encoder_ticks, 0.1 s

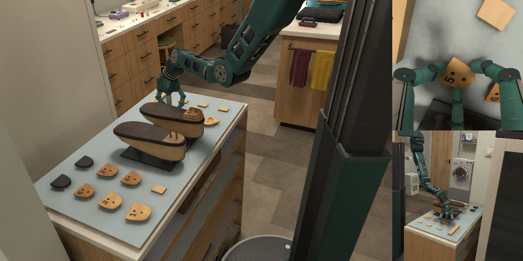R joints 49 27 62 19 -53 151, 436 -370 29, 0 1 -100, -89 45 0, 46, tips 0 -30 152, 28 16 153, -27 16 152. Torso joints 832. Base. Camera 243 709 664, 7 -82 -57, -100 -5 -5
2609,2355,2758,2259,1443,3766,46,0,-30,152,28,16,153,-27,16,152,832,0,0,2048

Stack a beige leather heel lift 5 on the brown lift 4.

2610,2355,2760,2258,1440,3767,30,0,-18,148,11,6,146,-10,6,146,832,0,0,2048
